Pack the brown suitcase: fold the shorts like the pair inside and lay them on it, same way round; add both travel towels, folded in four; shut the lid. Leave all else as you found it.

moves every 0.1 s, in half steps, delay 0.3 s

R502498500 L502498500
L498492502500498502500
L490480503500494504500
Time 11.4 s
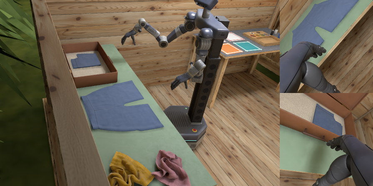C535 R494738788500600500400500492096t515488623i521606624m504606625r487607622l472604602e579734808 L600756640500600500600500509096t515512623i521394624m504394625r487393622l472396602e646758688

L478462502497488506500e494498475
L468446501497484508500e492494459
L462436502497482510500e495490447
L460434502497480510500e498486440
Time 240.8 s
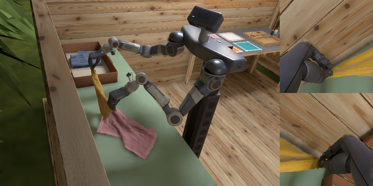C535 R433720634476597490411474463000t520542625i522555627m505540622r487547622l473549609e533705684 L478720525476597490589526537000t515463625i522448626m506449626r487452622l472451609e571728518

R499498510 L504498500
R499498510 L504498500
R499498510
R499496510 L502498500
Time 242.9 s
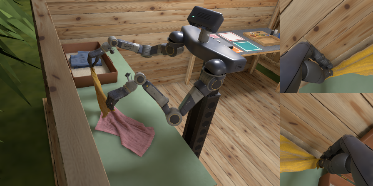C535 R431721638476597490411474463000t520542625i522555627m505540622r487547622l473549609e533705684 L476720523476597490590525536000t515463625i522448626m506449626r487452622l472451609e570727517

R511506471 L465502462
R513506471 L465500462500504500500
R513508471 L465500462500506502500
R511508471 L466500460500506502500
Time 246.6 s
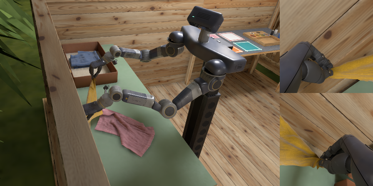C535 R437729615476597490411474463000t520542625i522555627m505540622r487547622l473549609e531712677 L444723493475597494594526524000t516463625i522448626m506449626r487452622l472451609e556705508

R504520498 L506522501
R504534500 L510536501
R504542500 L514544501
R504542500500500498500e509512495 L520548502
R506536501e506510497 L522544504500498500500
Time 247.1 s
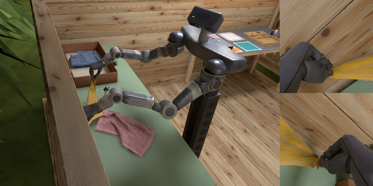C535 R438732615476597490411474463000t520542625i522555627m505540622r487547622l473549609e532713677 L445726494475597494594526524000t516463625i522448626m506449626r487452622l472451609e556707509

R506530501e508512497 L528540505
R508526501 L531536507500498500500
R510520503 L537534508500496500500
R510518503 L541534510
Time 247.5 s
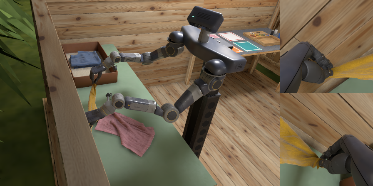C535 R438741615477597490411475463000t520542625i522555627m505540622r487547622l473549609e534716676 L448737494475597493593526525000t516463625i522448626m506449626r487452622l472451609e561713509

R512518501 L545532510500498500500
R512518503 L547530511500496500500e540536504
R512516503 L547530513e540534504
R512516503 L547530513500498500500e539532510
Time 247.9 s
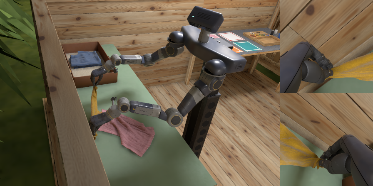C535 R439746616477597490411475463000t520542625i522555627m505540622r487547622l473549609e537719676 L456745497475597493593526527000t516463625i522448626m506449626r487452622l472451609e568722511

R512518503 L545532512500498498500
R512520503500500498500 L541532512500498498500
R512520503 L541532510502498498500
R510520503502500496500 L541532510502498496500
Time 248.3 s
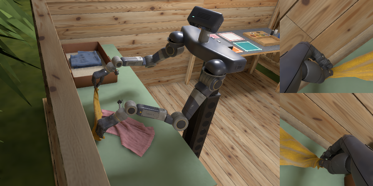C535 R442751617477597490411475463000t520542625i522555627m505540622r487547622l473549609e541723675 L467752500476597492592526529000t515463625i522448626m506449626r487452622l472451609e579732513

R512518503 L541532510501498494500
R512518501502500496500 L541532510500498496500
R512518501 L541532510502496496500
R514520501502500496500 L541532510
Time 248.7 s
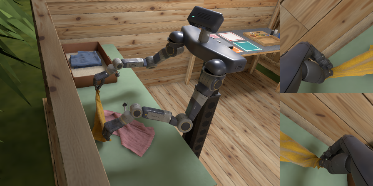C535 R444756618479597491410477462000t520542625i522555627m505540622r487547622l473549609e542724675 L475759502478597493592523531000t515463625i522448626m506449626r487452622l472451609e585736516

R514520503 L541530510500498496500
R514520503500500496500e504500502 L541530512500498496500
R514518503500502496500 L541530512502498496500
R512518503502502496500 L541532512503498494500
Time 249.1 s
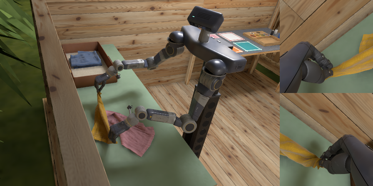C535 R446761618482598492410480462000t520542625i522555627m505540622r487547622l473549609e545726674 L485767505481598493592520533000t515463625i522448626m506449626r487452622l472451609e595741521

R514520501503500494500 L541530510503498494500
R514522501505500492500 L541530510503496492500
R514522503505500492500 L541530510503496490500
R514522501503500492500 L541528512503496490500
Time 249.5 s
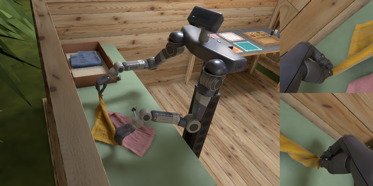C535 R448765619485599493409483462000t520542625i522555627m505540622r487547622l473549609e546726674 L493773507484599494592517535000t515464625i522448626m506449626r487452622l472451609e601744524

R514516501503500492500 L533522509503496492500
R510510501 L523514506
R506504501
L504502498
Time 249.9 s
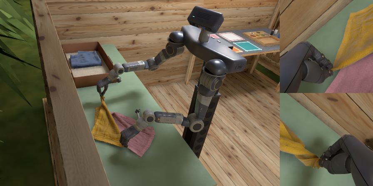C535 R451770620491600496408490462000t520542625i522555627m505540622r487547622l473549609e546727674 L501780510491599496592510538000t515464625i522448626m506449626r487452622l472451609e607745528

hold
hold
L502498500
hold
